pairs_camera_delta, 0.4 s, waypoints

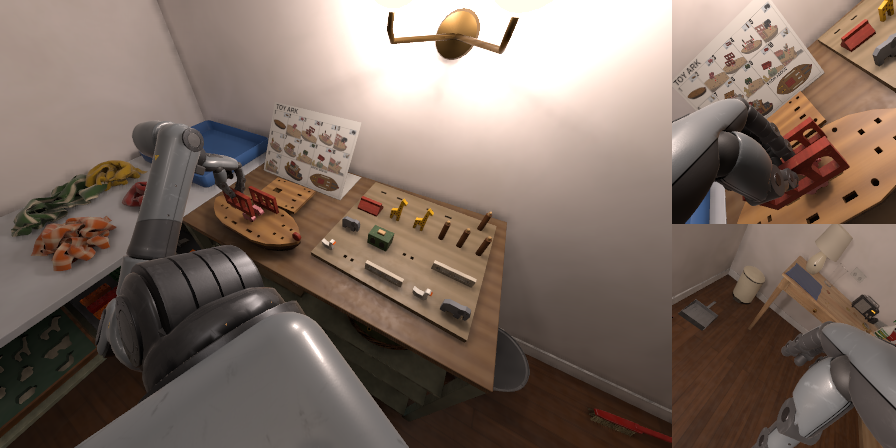R 562 327 61, 0 70 72, 86 36 -35, 96, tips 17 -13 122, 29 106 123, 6 107 125, -18 107 121. L -291 -94 669, 0 70 72, -54 61 -59, 5, tips 16 -35 123, 24 -57 125, 6 -58 125, -13 -42 57. Base. Head 52 46. Camera 613, 0 -70 -72

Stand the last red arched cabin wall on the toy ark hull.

R: position x=+0 y=+0 z=+0 rotation rx=-0.2 ry=+0.1 rz=-0.2 | L: position x=-16 y=+40 z=+25 rotation rx=-0.3 ry=-0.1 rz=+0.0 grip=-5 thumb thumb_x=+6 thumb_y=-36 thumb_z=-18 index index_x=-2 index_y=+22 index_z=-10 middle middle_x=+0 middle_y=+17 middle_z=-9 ring ring_x=+0 ring_y=+1 ring_z=+0 | base forward=+0 left=+0 turn_left=+0.0 | head pan=-0.4 tilt=+0.1
